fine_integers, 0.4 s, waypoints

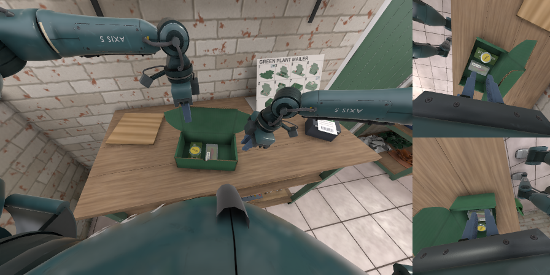R 444 -89 139, 10 27 -96, -98 -12 -14, 17. L 448 117 251, 0 -6 -100, 97 26 -1, 23. Base. Head 8 48. Camera 108 11 533, 66 9 -74, 13 -99 0
44424,-8857,13914,-21620,18720,1488,1708,44804,11742,25092,18942,24604,-677,2323,0,0,0,1346,8355

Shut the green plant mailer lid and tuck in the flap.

47706,-12760,21221,-18767,22613,2364,3795,47136,21448,24929,14097,27095,-2004,4610,-19,19,-4,1354,8353
